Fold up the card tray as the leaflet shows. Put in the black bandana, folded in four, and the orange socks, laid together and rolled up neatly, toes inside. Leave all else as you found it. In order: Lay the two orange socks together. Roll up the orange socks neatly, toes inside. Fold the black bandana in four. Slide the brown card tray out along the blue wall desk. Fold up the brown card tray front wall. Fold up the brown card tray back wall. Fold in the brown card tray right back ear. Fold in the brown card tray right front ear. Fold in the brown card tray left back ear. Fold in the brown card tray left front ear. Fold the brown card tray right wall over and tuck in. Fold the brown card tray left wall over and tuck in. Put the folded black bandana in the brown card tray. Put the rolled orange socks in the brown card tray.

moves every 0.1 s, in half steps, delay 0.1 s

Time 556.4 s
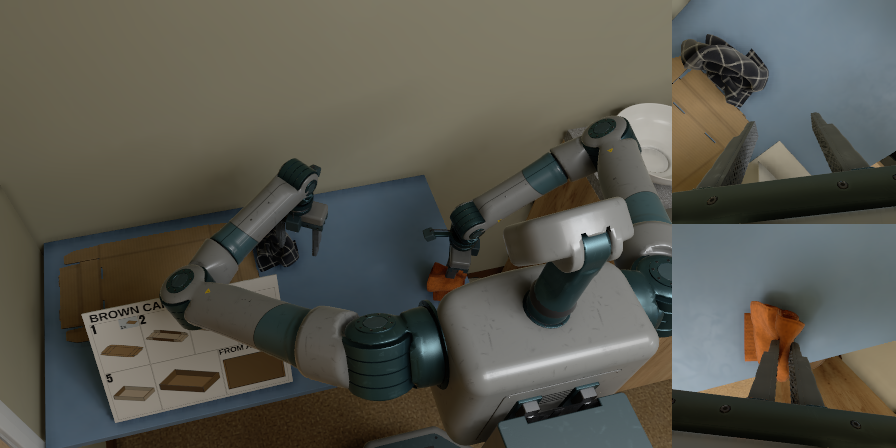C554 R587871480502599512512488598014e653756491 L488842478500600500596500473074e441779407

R495496465544500495500
R495500463542500493500
R495504463542500495500e422564481
R495508463539500496500e421564476
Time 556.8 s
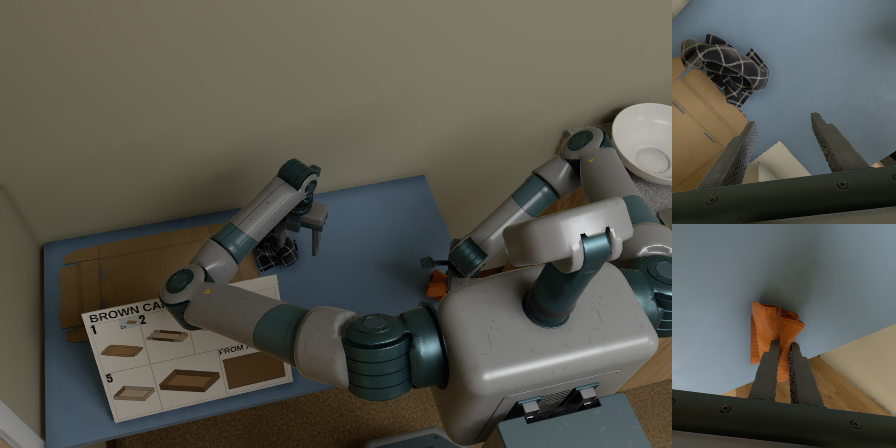C554 R586870474505592539511460591014e640768489 L488842478500600500596500473074e441779407

R497514463535500495500e428568470
R497516465531500495500e430560471
R497514470527500496500e433548472
R499512477521500499500e447536476
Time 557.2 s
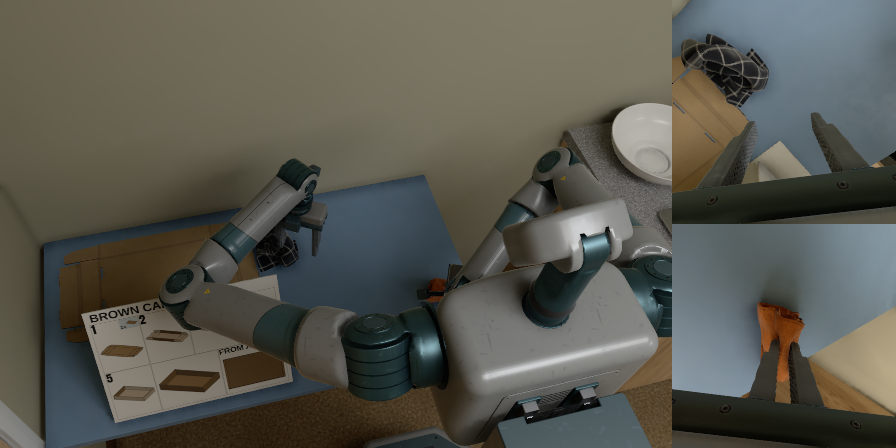C554 R585872468507583555510444582014e631776485 L488842478500600500596500473074e441779407

R499508483515500499504
hold
hold
hold
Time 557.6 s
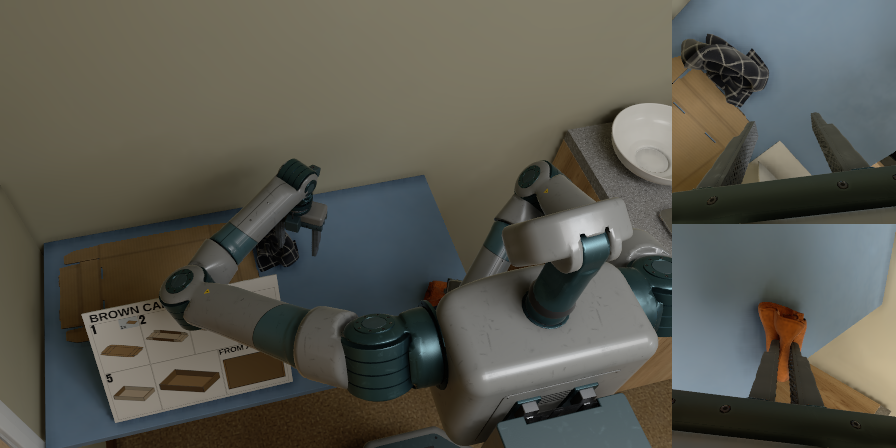C554 R584874465508577564510436576013e624782481 L488842478500600500596500473074e441779407

hold
hold
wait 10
R503494503500500500513
R504492508
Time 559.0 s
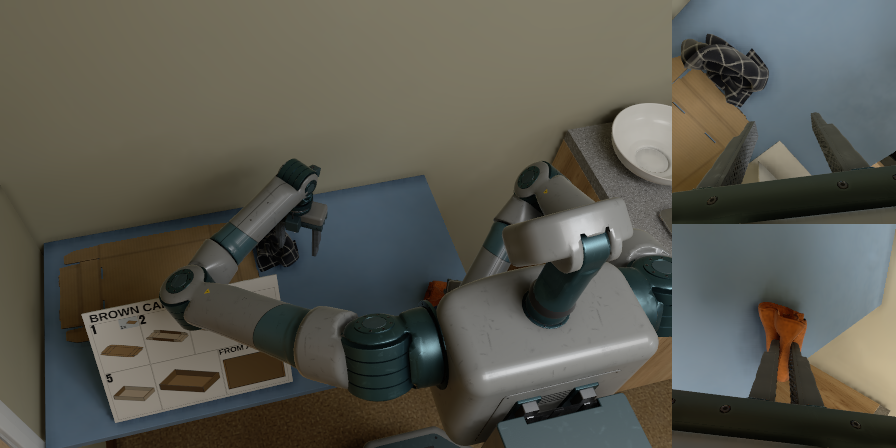C554 R584874465508577564510436576013e623782481 L488842478500600500596500473074e441779407

R504492508
hold
hold
hold
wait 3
